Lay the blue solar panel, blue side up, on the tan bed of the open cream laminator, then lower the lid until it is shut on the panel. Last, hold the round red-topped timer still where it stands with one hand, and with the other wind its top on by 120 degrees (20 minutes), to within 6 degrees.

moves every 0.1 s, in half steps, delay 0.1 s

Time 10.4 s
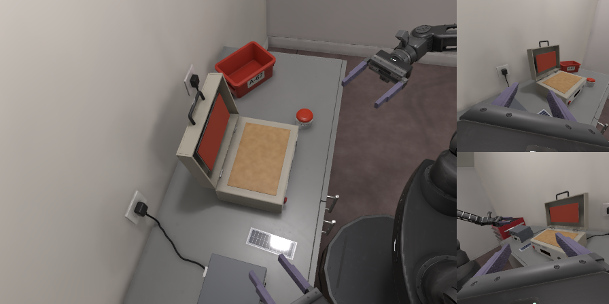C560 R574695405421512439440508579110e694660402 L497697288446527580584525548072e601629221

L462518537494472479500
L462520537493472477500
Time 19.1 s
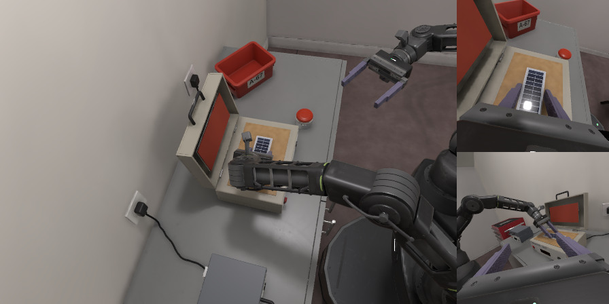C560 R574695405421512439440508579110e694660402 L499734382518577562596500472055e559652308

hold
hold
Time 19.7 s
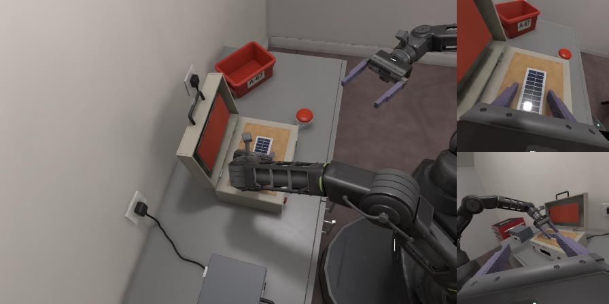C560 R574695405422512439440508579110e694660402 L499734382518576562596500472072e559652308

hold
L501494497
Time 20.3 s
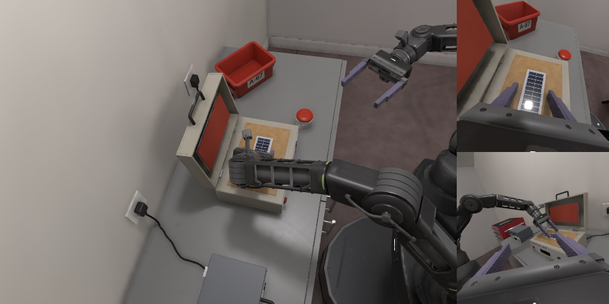C560 R574695405422512439440508579110e694660402 L498730383516577561596502473072e560650307

L466430503495494531465
L464428504494494534500e545472509
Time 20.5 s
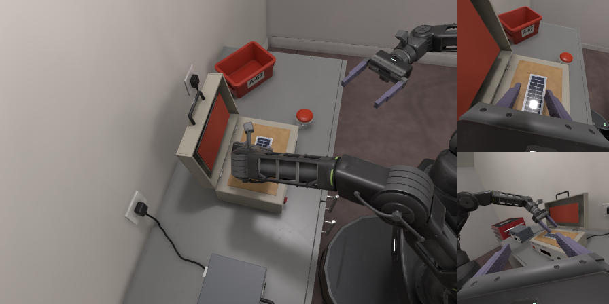C560 R574695405422512439440508579110e694660402 L496723383508579561596510474056e564646306

L462426503494492537500
L461426502494492537500
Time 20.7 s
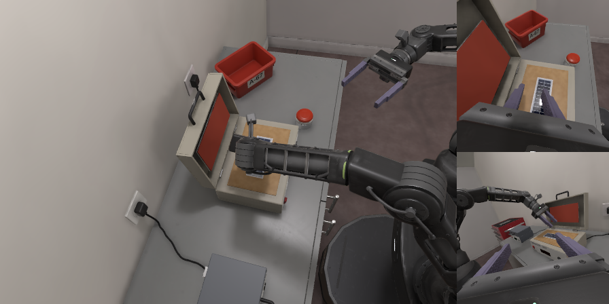C560 R574695405422512439440508579110e694660402 L493717383500580560595519476043e568642307

L461426502494492537500
L461424502494492537500
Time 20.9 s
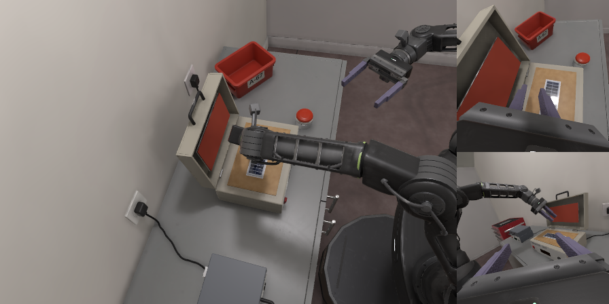C560 R574695405422512439440508579110e694660402 L487707384484581557592534478030e573640308

L462422503494492537500
L455420504495492536500
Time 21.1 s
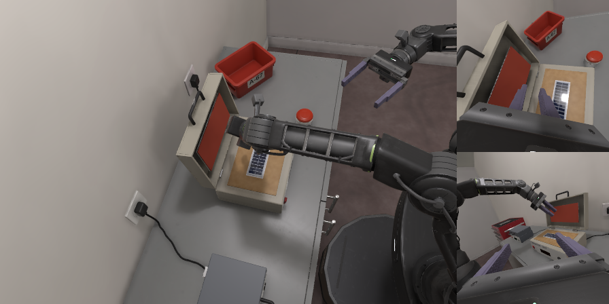C560 R574695405422512439440508579110e694660402 L484701384474580555588543479030e577638308

L447416506495492536500
L437414509494492537500
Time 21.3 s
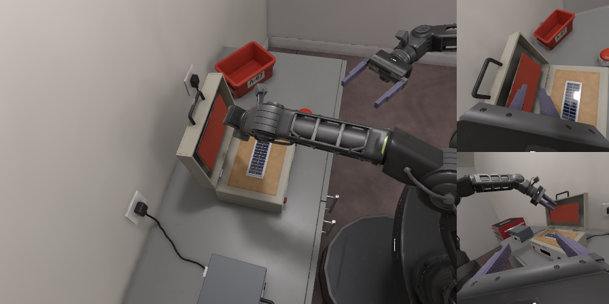C560 R574695405422512439440508579110e694660402 L478690385459575552580556481030e580637309

L433416513494494534500
L430438517496496529500
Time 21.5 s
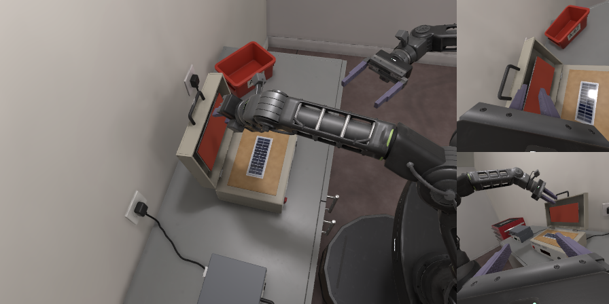C560 R574695405421512439440508579110e694660402 L471681387448570549572566482030e580639312

L432466520497496521500
L446498522499496512500
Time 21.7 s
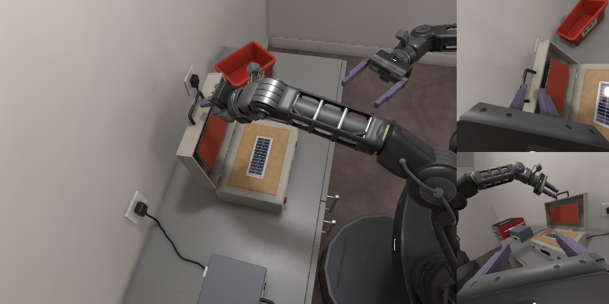C560 R574695405421512439440508579110e694660402 L466675388442566547567572481030e576643314

L463520520
L477520516
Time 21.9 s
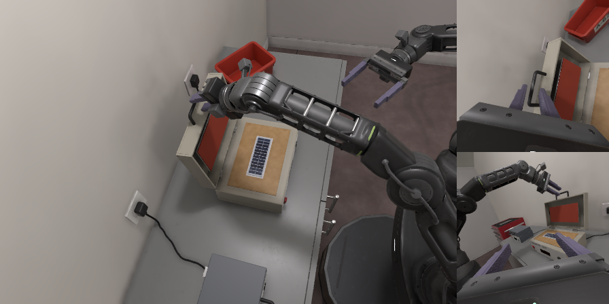C560 R574695405421512439440508580110e694660402 L457673391436563545562576481030e569650315

L485514510
L493506504
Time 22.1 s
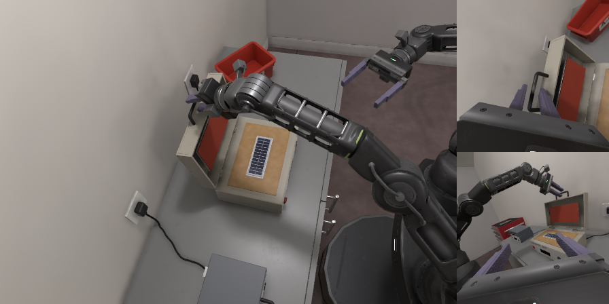C560 R574695405421512439440508579110e694660402 L455675393436563545562576482030e564655315

hold
hold
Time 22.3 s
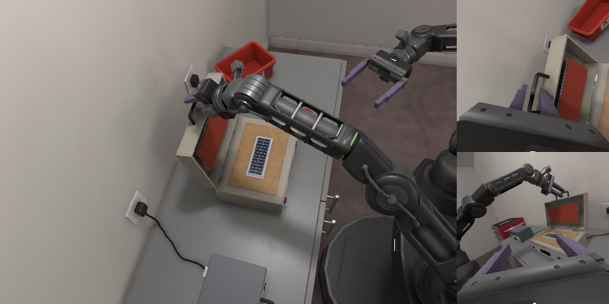C560 R574695405421512439440508579110e694660402 L453677394436562545562576482030e562657315

L501496497501502502470
L501498497
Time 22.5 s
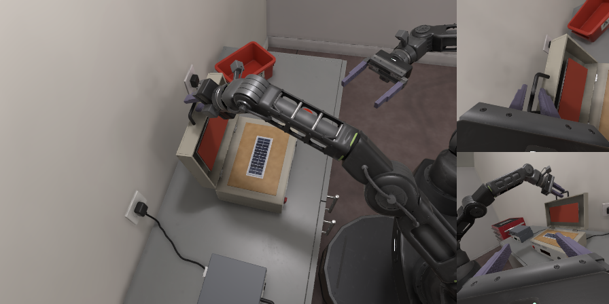C560 R574695405421512439440508579110e694660402 L453677394436562545562576482030e563657315

L503498496500500500500
hold
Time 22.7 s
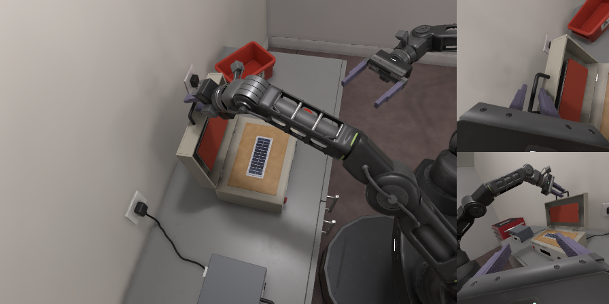C560 R574695405422512439440508579110e694660402 L453677394436562546561577482030e563656315

hold
L500500496
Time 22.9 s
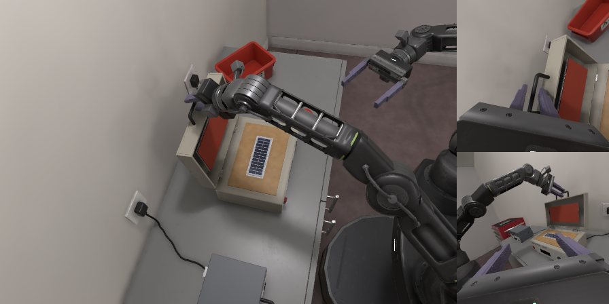C560 R574695405421512439440508579110e694660402 L453677394436562545561577482024e563656315

hold
hold
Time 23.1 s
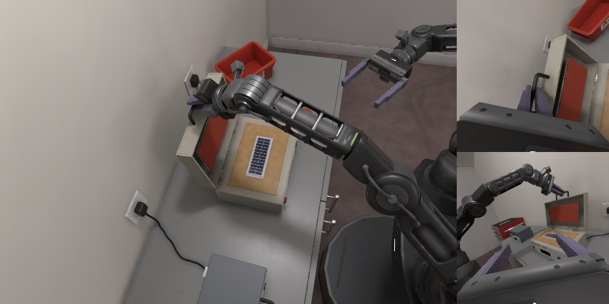C560 R574695405421512439440508579110e694660402 L453677394436562545562577481010e563656315

hold
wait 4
L508494494e512482496
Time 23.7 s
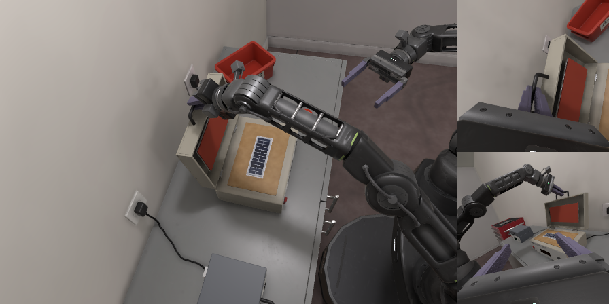C560 R574695405421512439440508579110e694660402 L453677394436562545562577481010e563656315

L522492489
L547486483501500497500
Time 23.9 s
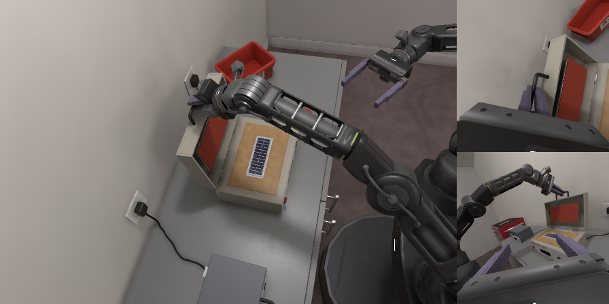C560 R574695406421512439440508579110e694660402 L454677394436562545561577481010e564655315

L571484476499498494500
L588488470498498492500
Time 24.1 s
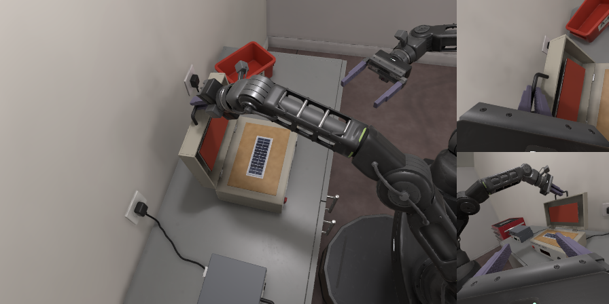C560 R573695406422512439440508579110e694660402 L457676393436562545561577481010e570649315

L599496466500500491500
L606508466500500491500
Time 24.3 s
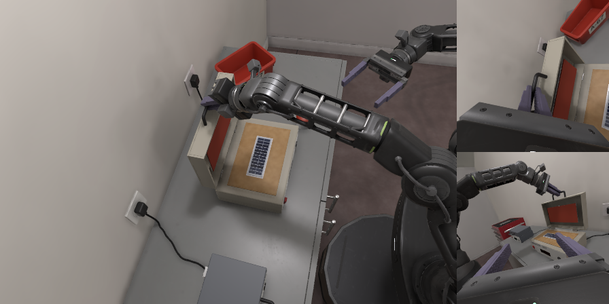C560 R574695405422512439440508579110e694660402 L464675391437563545563576481010e579641314

L604518466499500489500
L599530466497500490500e582464471
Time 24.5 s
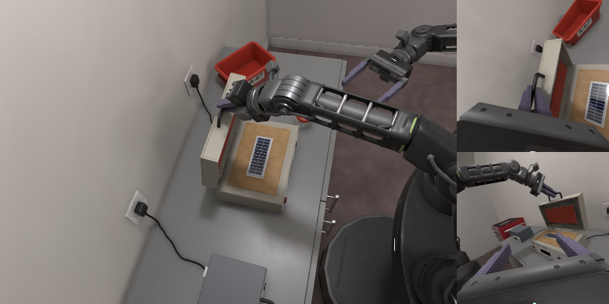C560 R574695405422512439440508579110e694660402 L478675387438565544564574481010e590634310

L596538468497500490500e578472473
L592546470497500490500e569480473
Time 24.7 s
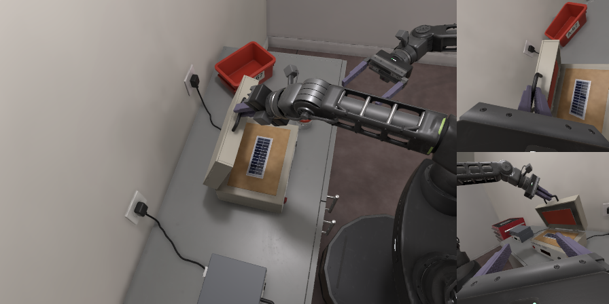C560 R574695405422512439440508579110e694660402 L489677384440567544566572480010e600630307

L586552471498500492500
L581560474498500492500
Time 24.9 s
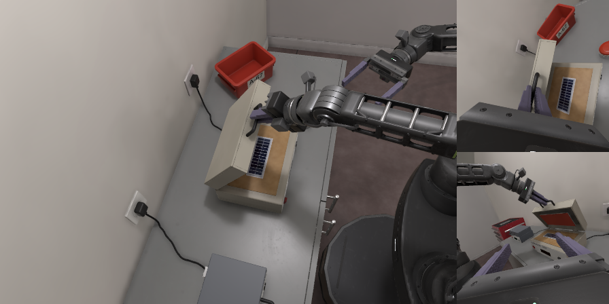C560 R574695405422512439440508579110e694660402 L499682381442569544569570480010e608627303

L574568474498500492500
L567572478496500493500
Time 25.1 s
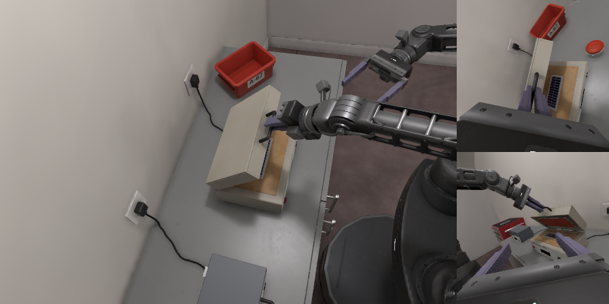C560 R574695405422512439440508579110e694660402 L509689378444571543570568480010e614626300

L561578479496500493500
L555584480496500493500
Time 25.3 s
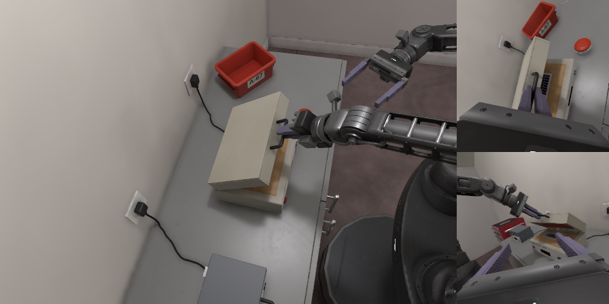C560 R574695405422512439440508579110e694660402 L517697376446572543572566479010e618625297

L547586483496500493500
L538586486496500493500
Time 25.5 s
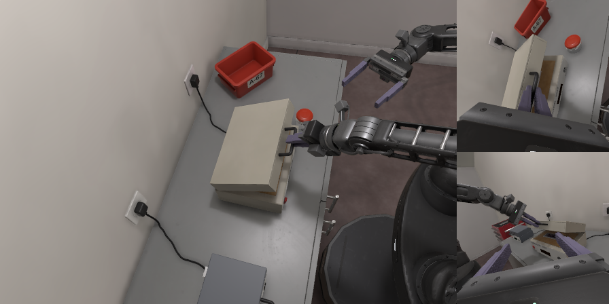C560 R574695405422512439440508579110e694660402 L522704374448574542574564479010e620625296

L528582488497500495500
L518566491496502497500
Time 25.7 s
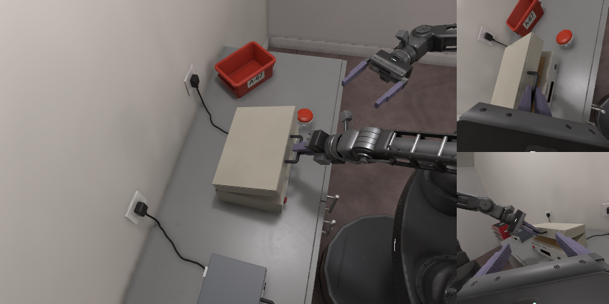C560 R574695405421512439440508579110e694660402 L528717373450576542576562479010e619625297

L510548493496502497500
L506534495496500497500
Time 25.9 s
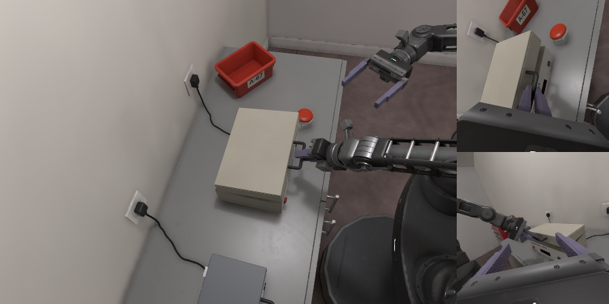C560 R574695405421512439440508579110e694660402 L530724372451576542576561479010e616625298

L504526496
L503518496
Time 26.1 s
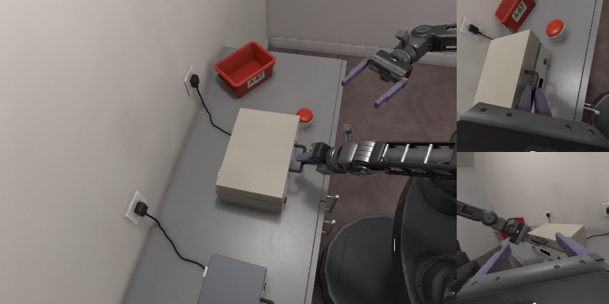C560 R574695405421512439440508579110e694660402 L531729372452577541577560478010e613625299

L503518496497502499500
hold
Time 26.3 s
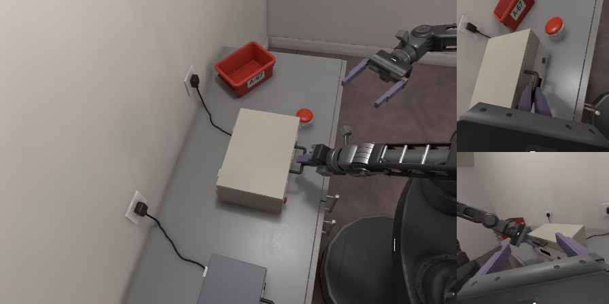C560 R574695405421512439440508579110e694660402 L531732372452577541577560479010e612625299

hold
L503516496
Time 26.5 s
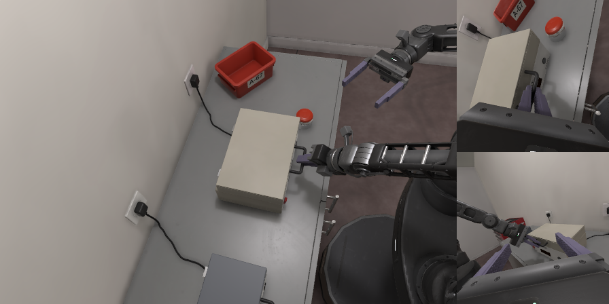C560 R574695405421512439440508579110e694660402 L531732372451577541577560479010e612625300

hold
L503518496496502497522
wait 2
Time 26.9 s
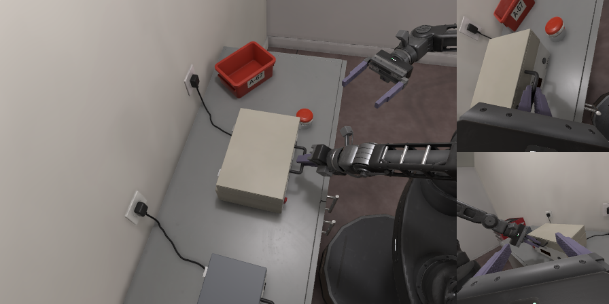C560 R574695405421512439440508579110e694660402 L531732372451576542576561479010e612625300

hold
L497510499498500496500
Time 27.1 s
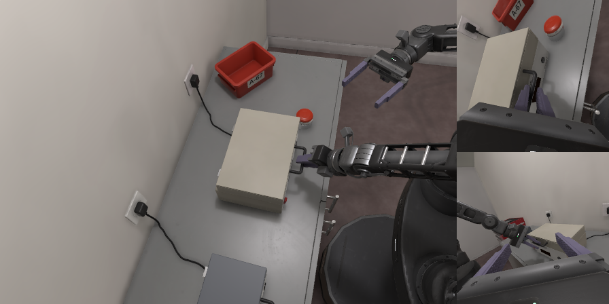C560 R574695405421512439440508579110e694660402 L532733371451577541577560478023e612625300

hold
hold
